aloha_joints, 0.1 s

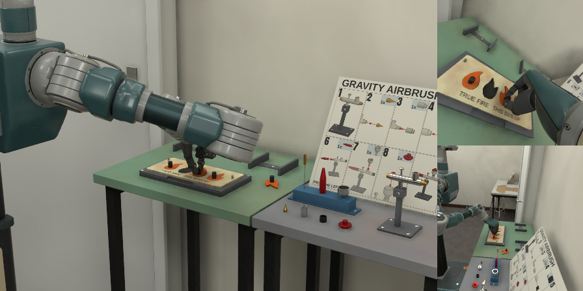R joints 59 59 -82 131 22 -74 79, 476 -136 40, 13 1 -99, 99 0 13, 1, tips 16 34 124, 16 55 126, 6 45 63, -10 43 56, -22 42 51. Torso joints 706. Base. Camera -880 -1312 683, 74 60 -31, 63 -78 0
[1.031, 1.027, -1.430, 2.282, 0.386, -1.296, 1.386, 0.01, 0.016, 0.034, 0.124, 0.016, 0.055, 0.126, 0.006, 0.045, 0.063, -0.010, 0.043, 0.056, -0.022, 0.042, 0.051, 0.706, 0.000, 0.000, 0.000]

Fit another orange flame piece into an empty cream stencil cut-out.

[1.064, 1.007, -1.415, 2.238, 0.513, -1.306, 1.332, 0.00, 0.018, 0.047, 0.120, 0.018, 0.040, 0.121, 0.006, 0.045, 0.063, -0.010, 0.044, 0.055, -0.021, 0.041, 0.051, 0.706, 0.000, 0.000, 0.000]
